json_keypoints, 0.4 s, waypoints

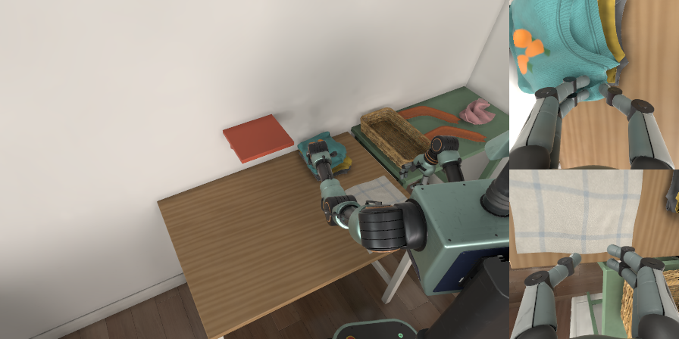R 545 -130 119, 13 25 -96, 90 38 22, 37, tips 0 -28 146, 12 27 147, -12 27 147. L 712 211 67, 42 -17 -89, -90 -15 -40, 13, tips 0 15 145, 12 -15 147, -12 -15 147. Base. Camera -396 565 1297, 68 -4 -74, -10 -99 -3
{"right": {"points": [530.2, -159.6, 234.3, 519.5, -140.5, 112.9, 571.0, -118.9, 125.3], "thumb": [0.0, -27.7, 145.7], "index": [11.5, 26.7, 146.6], "middle": [-11.5, 26.6, 146.8]}, "left": {"points": [661.4, 230.8, 174.0, 697.6, 208.3, 60.7, 727.2, 213.2, 73.8], "thumb": [0.0, 15.3, 145.3], "index": [11.5, -14.5, 146.7], "middle": [-11.5, -14.6, 146.9]}, "base": [0.0, 0.0, 0.000]}

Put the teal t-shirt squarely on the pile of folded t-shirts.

{"right": {"points": [530.6, -159.7, 234.2, 519.9, -140.6, 112.8, 571.4, -119.1, 125.1], "thumb": [0.0, -27.5, 145.7], "index": [11.5, 27.0, 146.7], "middle": [-11.5, 26.5, 146.8]}, "left": {"points": [647.9, 232.1, 207.5, 674.3, 207.2, 89.2, 727.9, 216.4, 114.4], "thumb": [0.0, 28.9, 145.4], "index": [11.5, -26.8, 146.0], "middle": [-11.5, -26.8, 146.2]}}
